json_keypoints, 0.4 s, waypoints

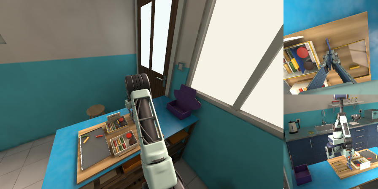R 602 -149 64, -1 1 -100, -1 -100 -1, 1. Base. Camera -1 90 687, 75 -42 -51, -49 -87 0
{"arm": {"points": [602.6, -150.3, 184.0, 602.1, -138.4, 64.2, 601.9, -159.0, 63.9]}, "base": [0.0, 0.0, 0.000]}

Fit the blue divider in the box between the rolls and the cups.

{"arm": {"points": [568.2, -123.4, 227.9, 567.6, -112.8, 108.0, 567.4, -132.8, 107.8]}, "base": [0.0, 0.1, 0.000]}
